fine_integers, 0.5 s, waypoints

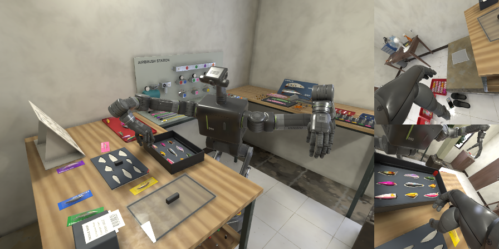R 547 -218 120, 0 0 -100, -44 90 0, 27, tips 15 26 125, 24 69 126, 6 67 126, -10 40 66, -21 38 60. L 352 491 218, 0 0 -100, -98 -17 0, 96, tips 15 12 123, 21 -106 124, 4 -106 125, -13 -107 122, -28 -104 102. Base. Camera 1203 422 625, -78 -47 -41, -51 86 0
54670,-21786,12005,7069,-30595,-45,2674,1514,2633,12454,2355,6863,12562,642,6750,12559,-1012,4004,6628,-2137,3845,5965,35156,49083,21766,24043,-20193,31,9600,1508,1200,12308,2109,-10568,12423,399,-10622,12529,-1253,-10688,12155,-2814,-10439,10221,0,0,0

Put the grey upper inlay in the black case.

61560,-30604,8998,-2108,-31323,96,2667,1522,2576,12491,2352,6716,12527,640,6756,12573,-1023,4054,6605,-2137,3948,5962,35108,49096,21702,23971,-20277,102,9600,1508,1200,12308,2109,-10568,12423,399,-10622,12529,-1253,-10688,12155,-2814,-10439,10221,2,-4,9
